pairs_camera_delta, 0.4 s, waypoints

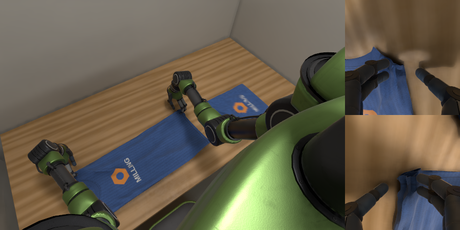R 30 -34 1138, 15 75 64, 74 34 -58, 47, tips 0 -32 145, 12 31 147, -12 31 147. L -468 254 923, 12 72 69, -29 -64 72, 43, tips 0 31 146, 12 -30 147, -12 -30 147. Base. Camera 1769, 3 -57 -82

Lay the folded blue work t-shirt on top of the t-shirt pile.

R: position x=-8 y=-15 z=+0 rotation rx=+5.7 ry=-3.2 rz=+2.0 grip=+6 thumb thumb_x=+0 thumb_y=-3 thumb_z=+0 index index_x=+0 index_y=+3 index_z=+0 middle middle_x=+0 middle_y=+4 middle_z=+0 | L: position x=-3 y=-11 z=-4 rotation rx=+4.2 ry=-2.0 rz=+1.8 grip=+9 thumb thumb_x=+0 thumb_y=+4 thumb_z=+0 index index_x=+0 index_y=-4 index_z=+0 middle middle_x=+0 middle_y=-4 middle_z=+0 | base forward=+0 left=+0 turn_left=+0.0
